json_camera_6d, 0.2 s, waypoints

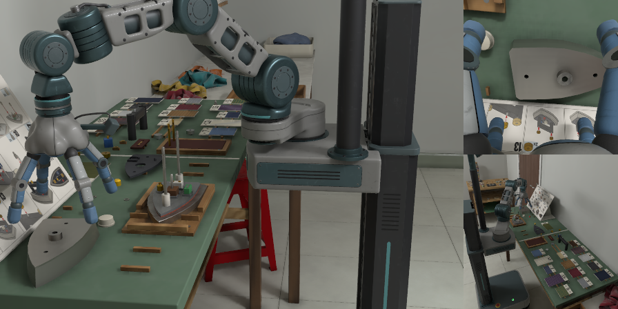R -297 80 1085, 3 95 32, -75 23 -62, 160, tips 0 -93 157, 94 0 157, 0 93 157, -94 0 158. Base. Camera 493, -2 -95 -31
{"arm": {"position": [-0.297, 0.080, 1.085], "rotation": [0.659, 0.226, -0.717, -0.751, 0.231, -0.618], "gripper": 0.160, "thumb": [0.000, -0.093, 0.157], "index": [0.094, 0.000, 0.157], "middle": [0.000, 0.093, 0.157], "ring": [-0.094, 0.000, 0.158]}, "base": [0.000, 0.000, 0.000]}

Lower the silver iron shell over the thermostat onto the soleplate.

{"arm": {"position": [-0.308, 0.101, 1.066], "rotation": [0.671, 0.212, -0.710, -0.741, 0.221, -0.634], "gripper": 0.160, "thumb": [0.000, -0.094, 0.157], "index": [0.094, 0.000, 0.158], "middle": [0.000, 0.094, 0.157], "ring": [-0.094, 0.000, 0.158]}, "base": [0.000, 0.000, 0.000]}
